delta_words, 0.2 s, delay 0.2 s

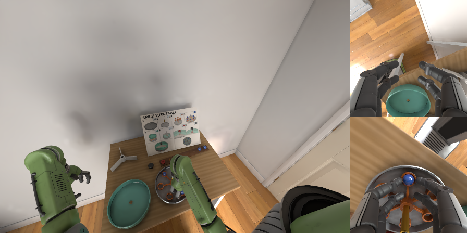R 27 722 268, 0 100 0, -62 1 -79, 27, tips 18 -20 147, 18 23 147, -18 19 146, -18 -18 146. L -472 635 242, 1 100 0, 14 0 99, 42, tips 19 29 146, 18 -29 146, -18 -29 146, -18 29 146. Base. Camera 754, 0 61 79, 100 0 0

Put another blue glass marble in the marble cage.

R up 7 tipaway 0 open 12t500492500i500505500m500507501r500492500 L right 0 open 1t500500500i500499500m500500500r500500500
